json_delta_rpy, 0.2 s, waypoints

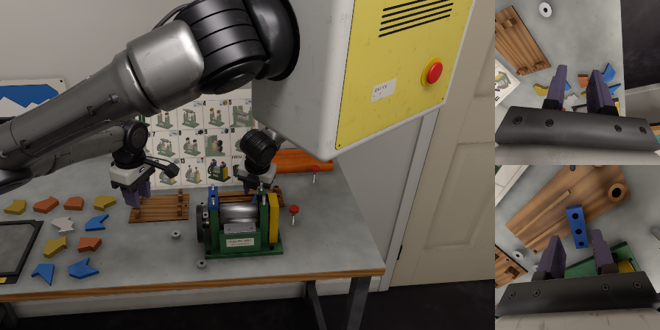R 339 -58 76, 19 -12 -97, -83 -56 -10, 38. L 372 273 190, 0 0 -100, -48 88 0, 30. Base. Camera -422 521 830, 66 -48 -57, -59 -81 -1

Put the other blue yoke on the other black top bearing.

{"right": {"position": {"x": -0.2, "y": -0.8, "z": -2.7}, "rotation": {"roll": 0.1, "pitch": -0.1, "yaw": 0.0}}, "left": {"position": {"x": -0.2, "y": -0.2, "z": -0.1}}, "base": {"forward": 0.0, "left": -0.2, "turn_left": 0.0}}
